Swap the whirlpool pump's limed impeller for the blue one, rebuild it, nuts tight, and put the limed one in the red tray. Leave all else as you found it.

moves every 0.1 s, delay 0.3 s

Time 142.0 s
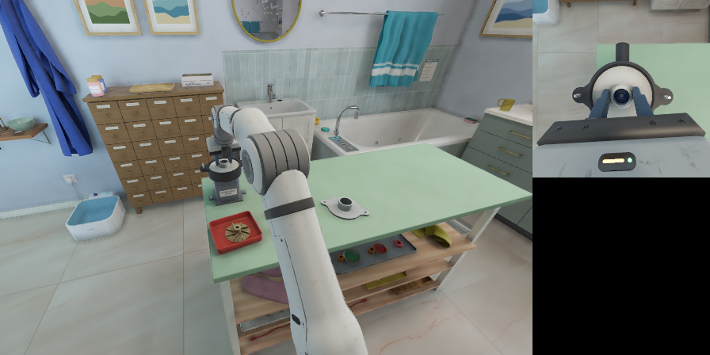C533 R461608442484590539593500538039e505544333

hold
R500501500499500500524
hold
hold
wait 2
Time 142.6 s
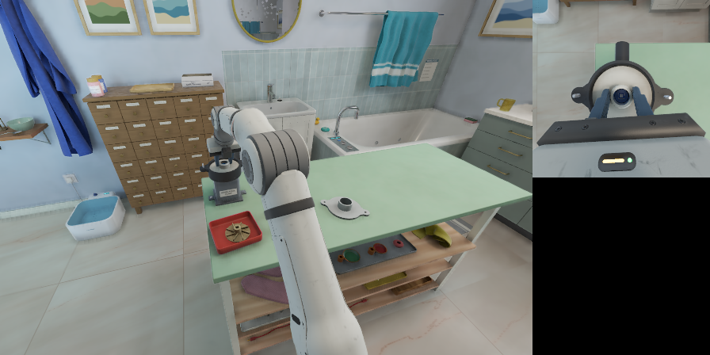C533 R461609442484591539593500538044e505545333

hold
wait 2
R501490498500500500512
R503480496
R512471492501503500500
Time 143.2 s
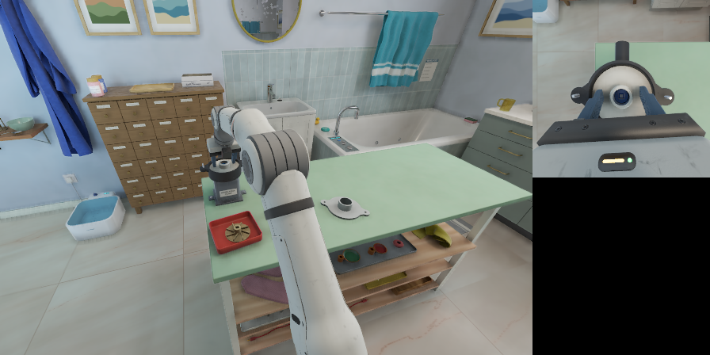C533 R461609442484591539593501538063e505545333

R523470490500507500500
R537480490500508500500
R549493491500508500500
R554500490500508500500
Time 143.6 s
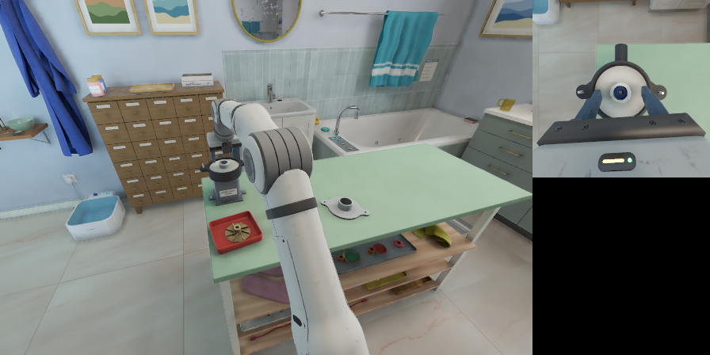C533 R463601440485591540593500536074e506542330

R554503490500508500500
R553506490500508500500
R553509490500508499500
R553511490500508499500
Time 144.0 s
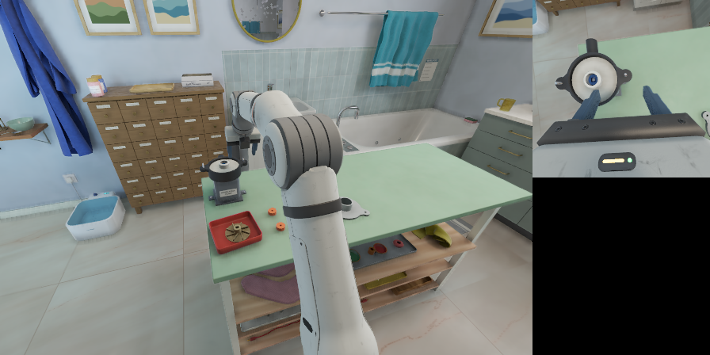C533 R485596435490590542597501523075e517532321

R552513491500509500500
R551516491500509500500
R551518491500508499500
R550519491500508499500
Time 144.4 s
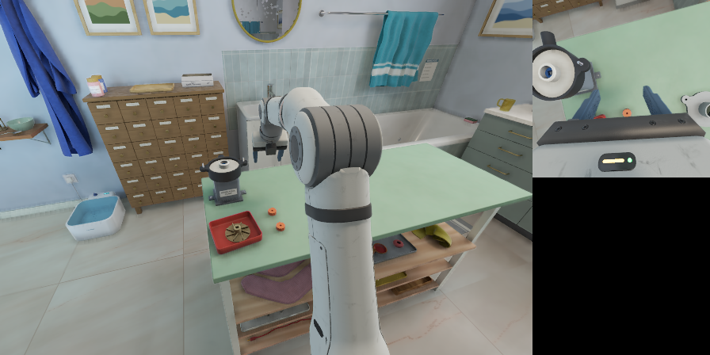C533 R509601431495590543599500511075e525528315

R550520491500508500500
R550520491500508500500
R550520491500508499500
R550520491500508499500
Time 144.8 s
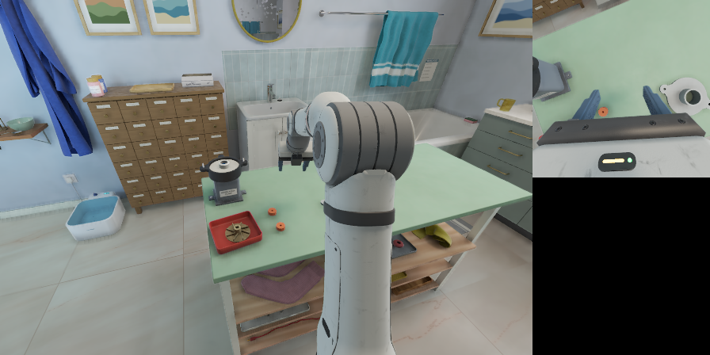C533 R528608428500590543600500500075e530527313

R550519491500508500500
R551519490500508500500
R550519491501508499500
R544520492501508499500
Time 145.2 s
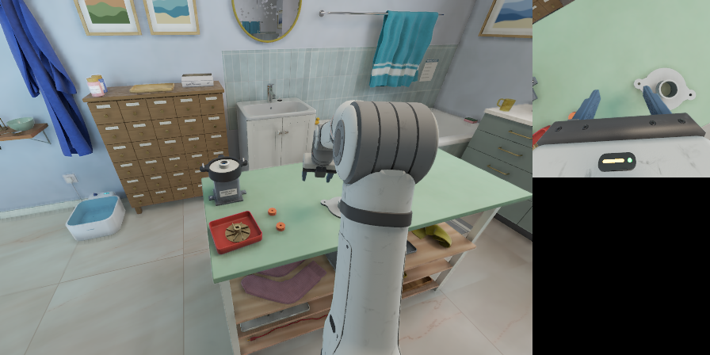C533 R553618423506590543599500486075e538528314

R537521494500507500500
R524520498500505500500
R512516501500504499500
R503509501
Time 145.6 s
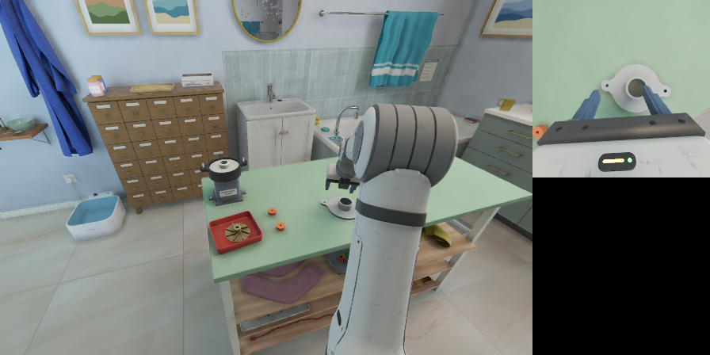C533 R573627420511590543597500475075e545530316

hold
hold
hold
R500508501
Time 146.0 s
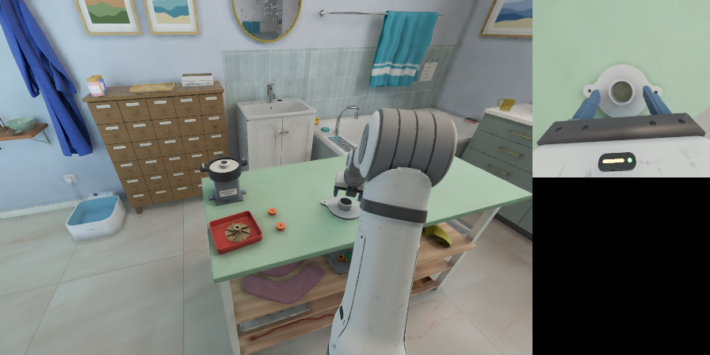C533 R578632420513590542595500470075e546531319

R501515502
R501517503
R501515503
R501513503
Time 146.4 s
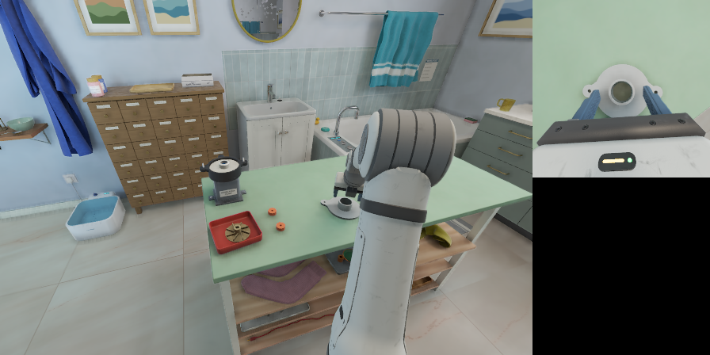C533 R578635420513590542596500470075e547533321

R501511503
R501506501
R500502500
hold
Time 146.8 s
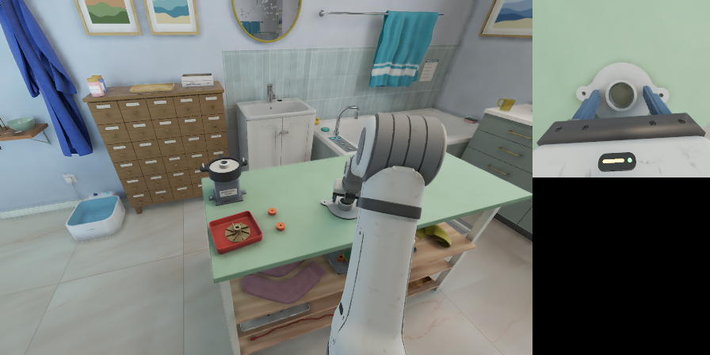C533 R579641421513590542596500470075e548535324

hold
R500500500500500500494
hold
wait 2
R500499500500500500494
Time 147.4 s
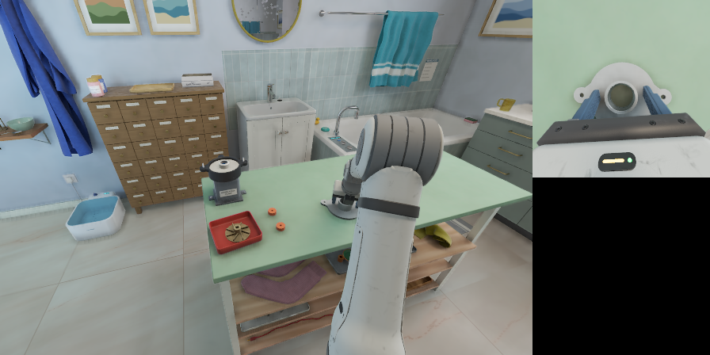C533 R579642422513590542596500470075e548535325

hold
R500500500500500500494
hold
R500500500500500500494
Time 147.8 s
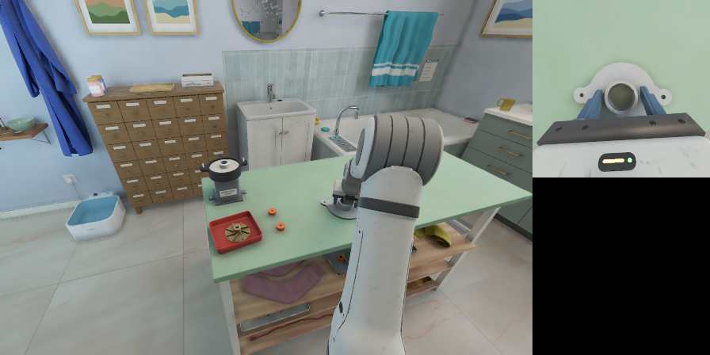C533 R579642422513590542596500470063e548535325

hold
R500499499500500500494
hold
hold
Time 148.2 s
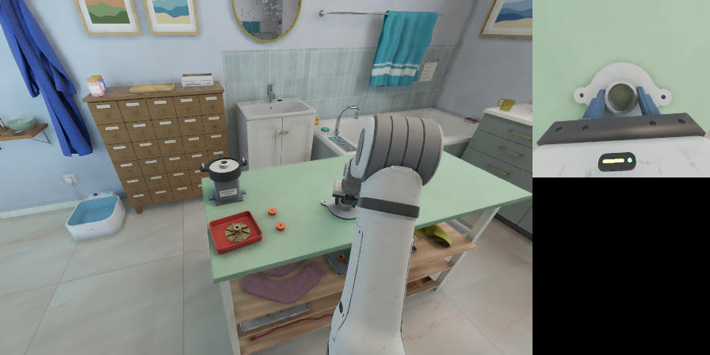C533 R579642422513590542596500470052e548535325

hold
R500495500
R500487500
R499476500500498500500
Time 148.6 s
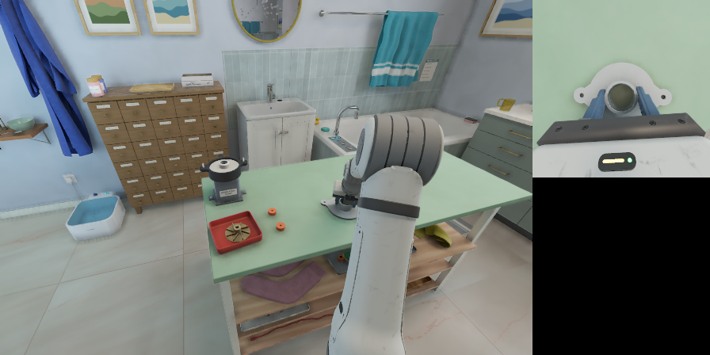C533 R579642421513590542596500470052e548535324

R496467501500496500500
R486463503500494500500
R471466505500492500500
R458471507500492500500
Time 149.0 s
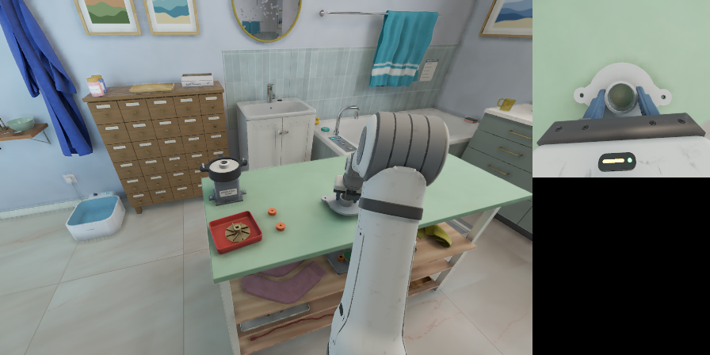C533 R578633422512590542596500473052e547532320

R453475508500493500500
R452477508500493501500
R452478509500492501500
R452478509500492500500
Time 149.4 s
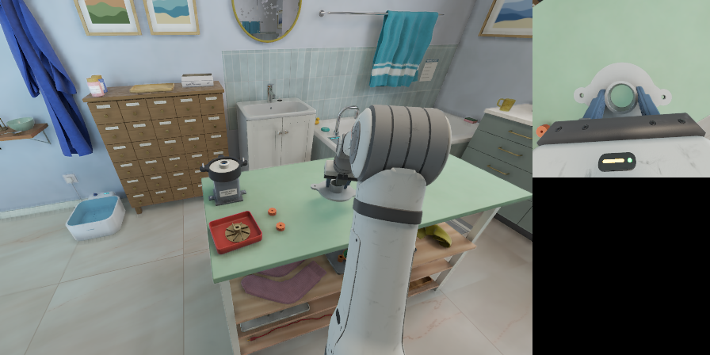C533 R565621424508590543599499483052e542529316

R451478509500493500500
R451478508500493501500
R451478508500492501500
R452478508500492500500
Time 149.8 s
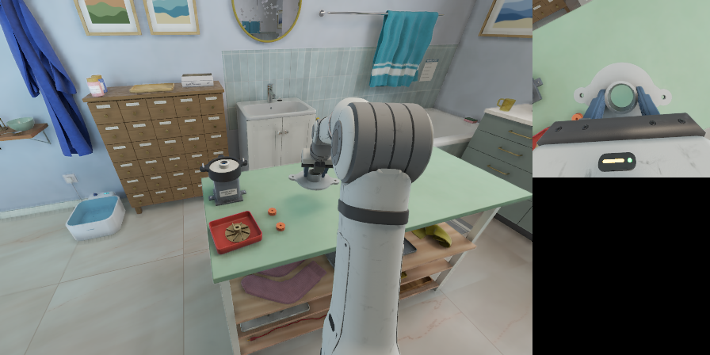C533 R543611428503590544600499494052e535528315

R452478508500493500500
R451480509500493500500
R450482509501492501500
R450484509501492501500
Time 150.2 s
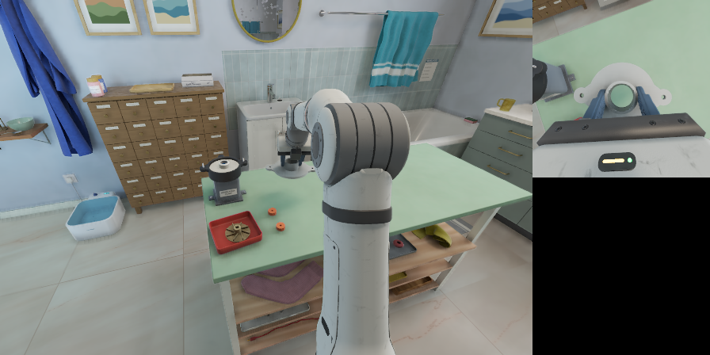C533 R519600432498590543600500506052e527528315

R450485509500492500500
R448489509500492500500
R447492509500493500500
R448495508500493500500
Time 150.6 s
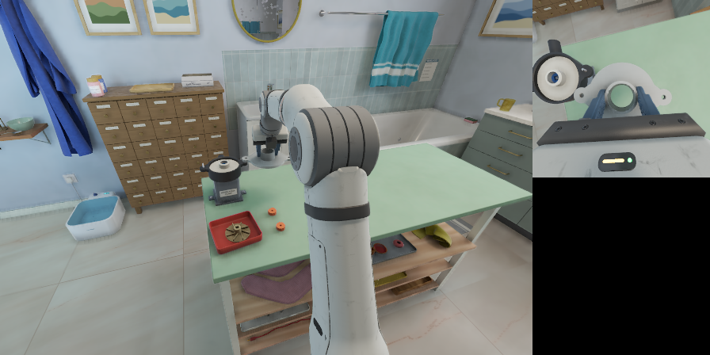C533 R497593436492590543598500518052e520531320

R448498509500492501500
R451502509500492501500
R458508507501493500500
R471513504501494500500
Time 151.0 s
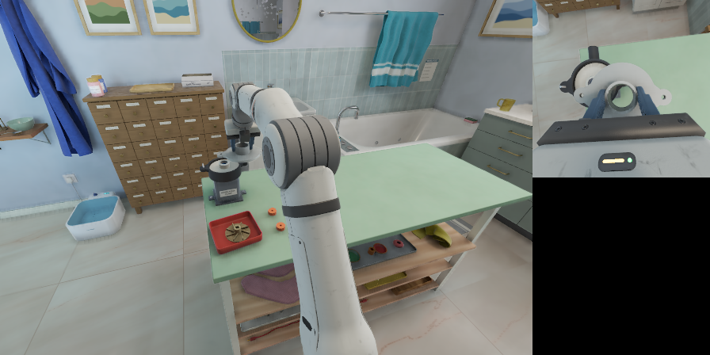C533 R477591439488590542596500528052e513536325

R486515502500496501500
R496512501500498501500
R499506500
hold
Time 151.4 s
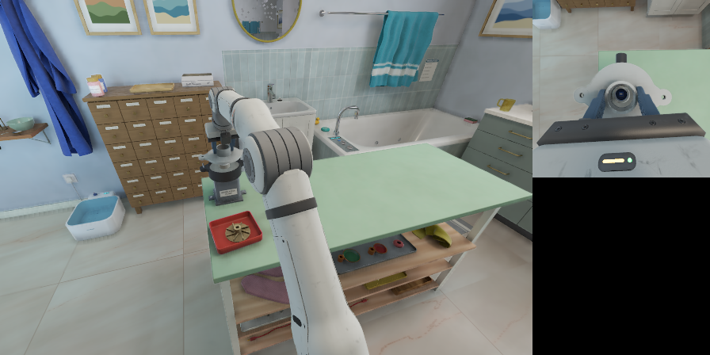C533 R461595442484590541593500537052e506543331

hold
hold
R501502500
R501505500500500499500
R501507500
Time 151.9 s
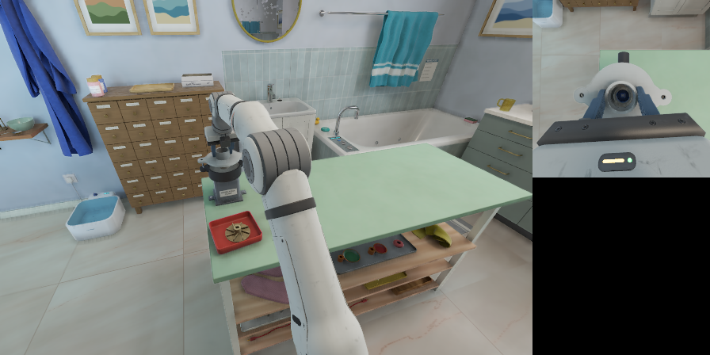C533 R460598442483590541592500538052e505543332

R500507500
R500507500
R500508499
R500508499
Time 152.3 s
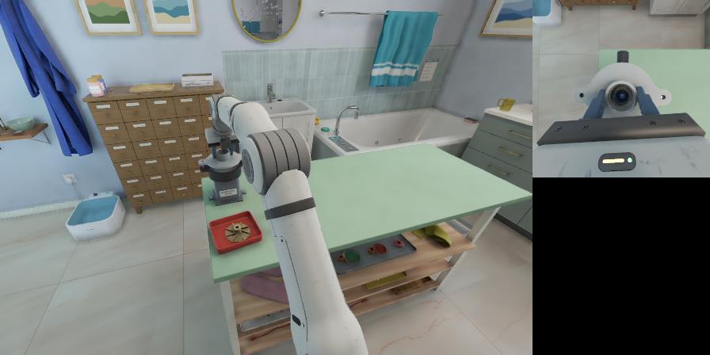C533 R461601442484590541592499538052e505544332

R500506500
R500503500
hold
hold
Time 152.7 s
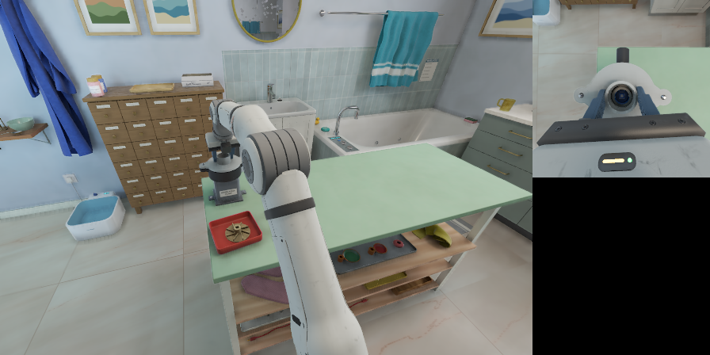C533 R461604442484590541592499538052e505544332

R500502500499500500524
hold
hold
hold
hold
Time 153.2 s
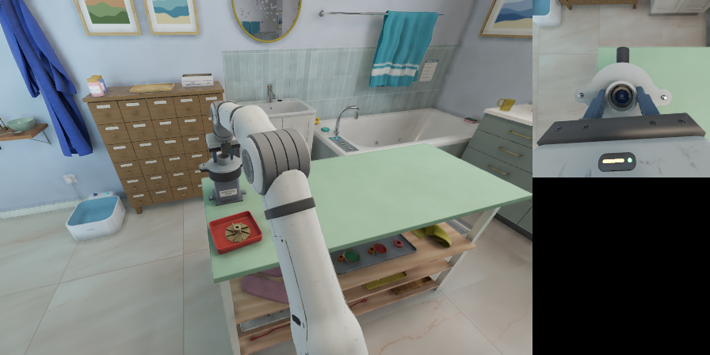C533 R461604442483590541592500538053e505544332

hold
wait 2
R501491498500499499471
R503481495500498499500
R506475490499494498500
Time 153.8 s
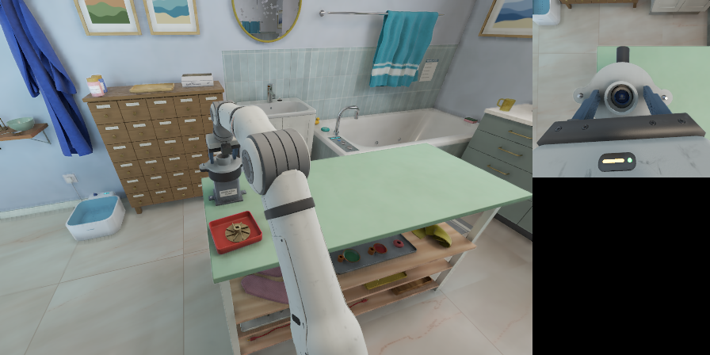C533 R461605442484590540592500538076e505544333

R511479485496489496500
R520497479495486495500
R529515473495485494500
R533524469495485494500
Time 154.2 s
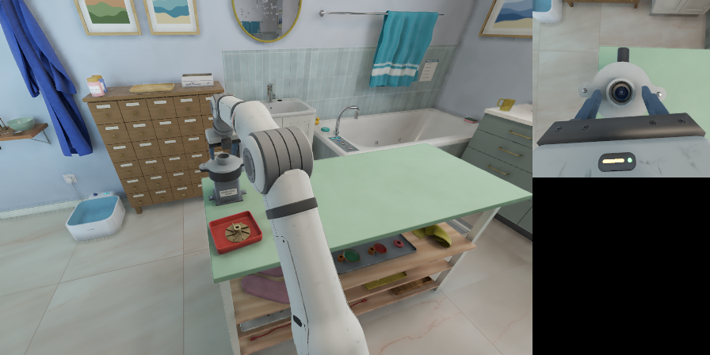C533 R462598440483591539591499542066e506542331

R534527469495485494500
R534528469494484494500
R534527469494484494500
R534527469495485494500
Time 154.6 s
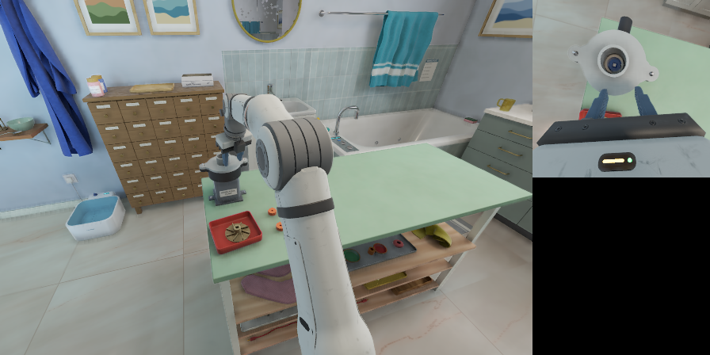C533 R473602429484594528579495561047e512536325

R535527469495485493500
R535527469495484493500
R535527469494484494500
R535526469494485494500
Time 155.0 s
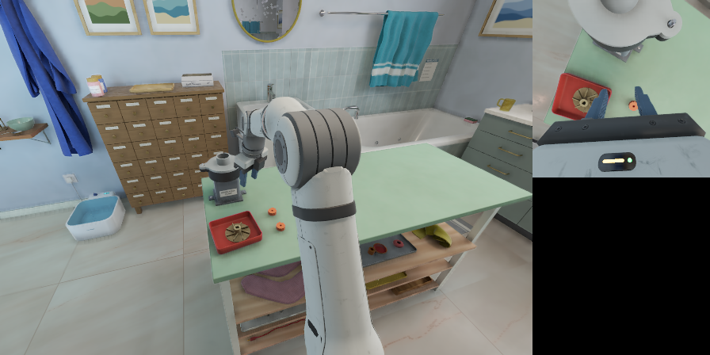C533 R488614416486598517562495579047e518531318

R534526470495485494500
R529526474496486494500
R523524480496488495500
R514521488496491496500
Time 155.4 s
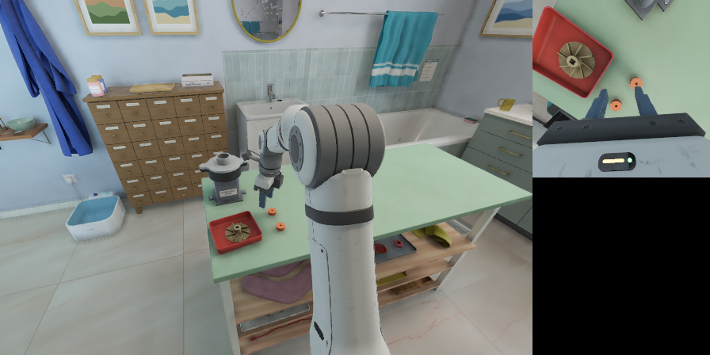C533 R503626402493599507541497591047e522528315

R506517494497494497500
R502509498499497498500
hold
hold
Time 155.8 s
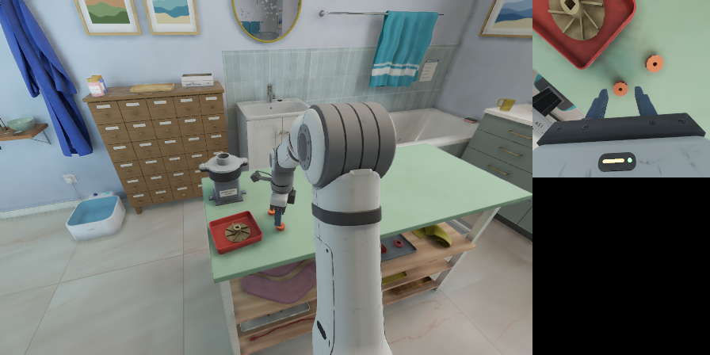C533 R514637393500600500522501598047e524529316

hold
R500501501500496500500
R500503500500493500500
R500504500500490500500
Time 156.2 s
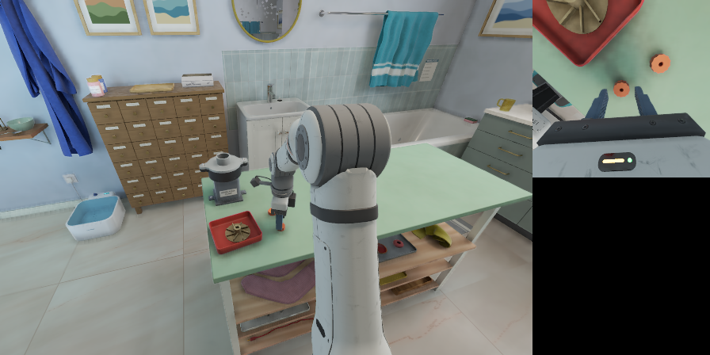C533 R514639393501600499520501598047e524529316

R500505500500487500500
R501506500500488500500
R501507500500491500500
R500509500500495500500
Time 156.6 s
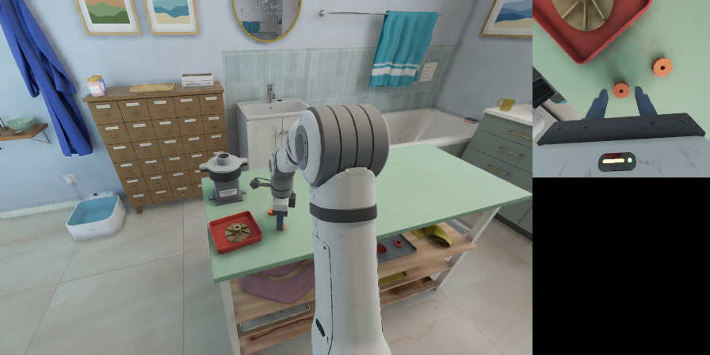C533 R514640393501600499511501599047e524529317

R500511500500498500500
R500508500
hold
hold
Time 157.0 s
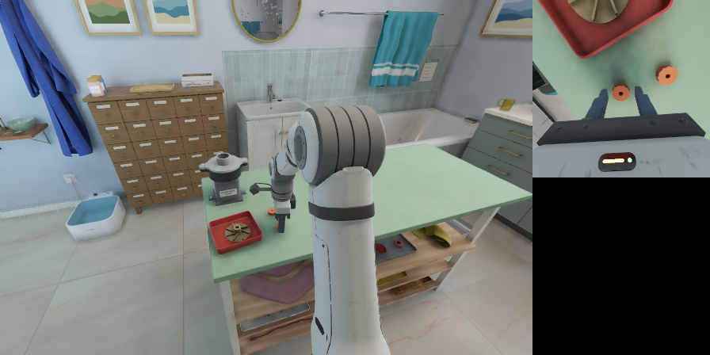C533 R514644393501600499497501600047e524530319

R500499500500500500460
R500499500500500500460
R500499500500500500460
R500500500500500500463
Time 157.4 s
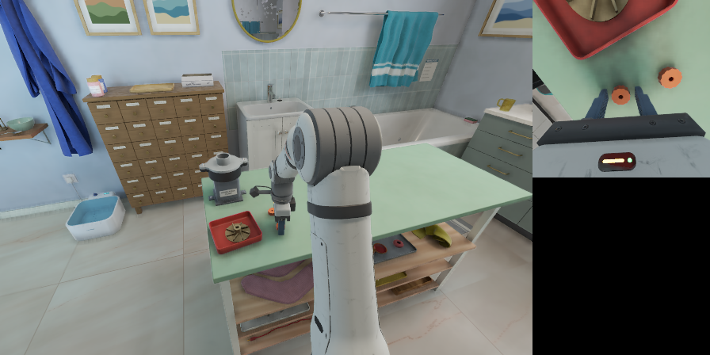C533 R514645393501600499496501600047e524531319

hold
hold
hold
hold
